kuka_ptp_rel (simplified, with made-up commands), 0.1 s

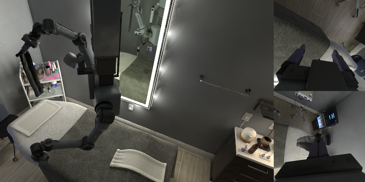R joints 164 26 -123 71 -81 36 -121, 536 -248 979, 66 7 -75, 72 -33 61, 7. L joints 19 -5 -5 85 24 -101 48, 540 185 241, 5 -13 -99, 91 -41 10, 94. Torso joints 556. Base. Camera 197 1064 1613, -32 -72 -62, -94 32 11

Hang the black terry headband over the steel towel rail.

R: PTP_REL {A1 -0.01, A2 -0.10, A3 -0.01, A4 -0.22, A5 -0.09, A6 0.07, A7 -0.15}
R: GRIP(4.7)
L: PTP_REL {A1 0.00, A2 0.00, A3 0.04, A4 0.09, A5 -0.25, A6 -0.08, A7 0.22}
SET_torso({t1 8.3})
